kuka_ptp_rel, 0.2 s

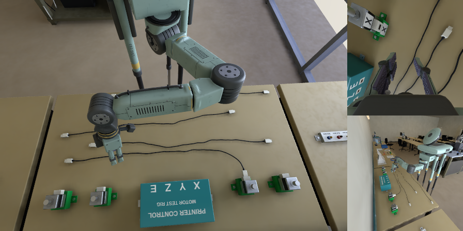R joints -21 103 83 120 -88 -80 -20, 602 -319 75, 25 -21 -95, -96 -19 -21, 44. Torso joints 618. Base. Camera 791 -156 711, -39 15 -91, 32 95 1

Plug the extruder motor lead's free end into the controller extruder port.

PTP_REL {A1 6.92, A2 -0.01, A3 1.37, A4 -3.27, A5 1.00, A6 0.85, A7 2.37}
